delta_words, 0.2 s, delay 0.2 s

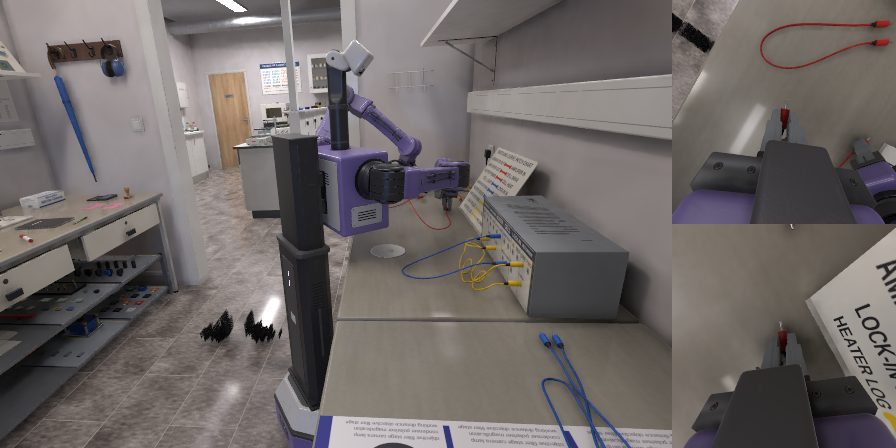R 472 469 1600, 19 90 38, 90 0 -43, 11. L 263 373 1592, -11 91 41, 97 0 26, 12. Base. Camera 486, -2 31 95, 100 6 0

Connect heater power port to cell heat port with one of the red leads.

R up 10 close 11 L right 5 up 8 near 4 cw 5 close 11 B500500500
